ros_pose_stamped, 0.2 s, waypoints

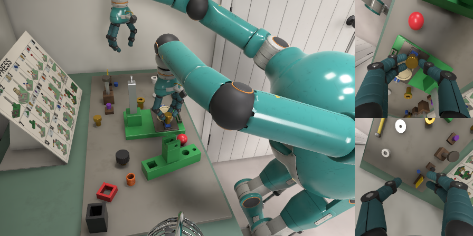R 613 -439 206, -1 0 -100, 77 63 -1, 51, tips 0 -35 145, 12 34 146, -12 34 146. L 486 -125 91, -2 -2 -100, 86 52 -3, 22, tips 0 18 146, 12 -22 146, -12 -22 146. Base. Camera 603 552 599, -17 -78 -61, -98 18 5
right_pose: {position: {x: 0.6133, y: -0.4386, z: 0.2061}, orientation: {x: -0.429, y: -0.903, z: 0.002, w: 0.002}}
right_gripper: {position: 0.0514}
right_thumb: {thumb_x: 0.0000, thumb_y: -0.0347, thumb_z: 0.1451}
right_index: {index_x: 0.0115, index_y: 0.0338, index_z: 0.1460}
right_middle: {middle_x: -0.0115, middle_y: 0.0337, middle_z: 0.1463}
left_pose: {position: {x: 0.4865, y: -0.1246, z: 0.0906}, orientation: {x: -0.492, y: -0.870, z: 0.014, w: 0.003}}
left_gripper: {position: 0.0223}
left_thumb: {thumb_x: 0.0000, thumb_y: 0.0175, thumb_z: 0.1460}
left_index: {index_x: 0.0115, index_y: -0.0223, index_z: 0.1463}
left_middle: {middle_x: -0.0115, middle_y: -0.0215, middle_z: 0.1463}
base: {forward: 0.0000, left: 0.0000, turn_left: 0.000}

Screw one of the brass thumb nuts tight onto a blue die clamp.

right_pose: {position: {x: 0.6141, y: -0.4380, z: 0.2051}, orientation: {x: -0.433, y: -0.901, z: 0.002, w: 0.003}}
right_thumb: {thumb_x: 0.0000, thumb_y: -0.0348, thumb_z: 0.1449}
right_index: {index_x: 0.0115, index_y: 0.0335, index_z: 0.1458}
right_middle: {middle_x: -0.0115, middle_y: 0.0338, middle_z: 0.1462}
left_pose: {position: {x: 0.4859, y: -0.1248, z: 0.0908}, orientation: {x: -0.614, y: -0.790, z: 0.013, w: 0.005}}
left_gripper: {position: 0.0038}
left_thumb: {thumb_x: 0.0000, thumb_y: -0.0023, thumb_z: 0.1358}
left_index: {index_x: 0.0115, index_y: -0.0069, index_z: 0.1412}
left_middle: {middle_x: -0.0115, middle_y: -0.0051, middle_z: 0.1405}
base: {forward: 0.0002, left: -0.0005, turn_left: 0.000}
